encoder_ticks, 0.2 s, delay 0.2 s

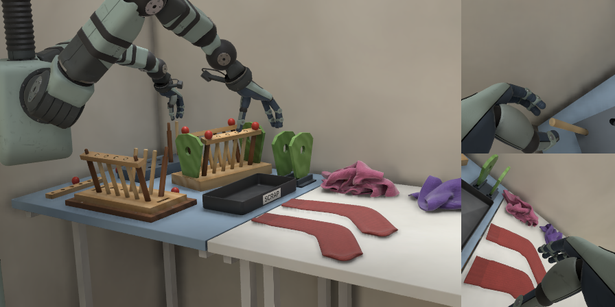R joints 150 34 28 110 38 -4 -23, 542 -238 254, 0 0 -100, 100 1 0, 81, tips 13 -10 103, 18 89 104, 3 90 105, -11 90 102. L joints 115 24 -7 47 13 -28 3, 663 520 173, 0 1 -100, -77 -63 -1, 34, tips 13 -16 104, 20 -63 105, 5 -62 105, -8 -34 55. Torso joints 724. Base. Camera -267 -1603 531, 46 86 -21, 88 -48 -4
3760,2429,2364,3305,2482,2007,1788,81,13,-10,103,18,89,104,3,90,105,-11,90,102,3351,2324,1966,2578,2193,1731,2086,34,13,-16,104,20,-63,105,5,-62,105,-8,-34,55,724,0,0,2048

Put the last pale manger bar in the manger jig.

3760,2430,2364,3306,2482,2007,1788,81,13,-10,103,18,89,104,3,90,105,-11,90,102,3305,2330,1979,2565,2182,1759,2097,22,13,-21,104,20,-56,105,5,-54,105,-8,-34,55,724,0,0,2048
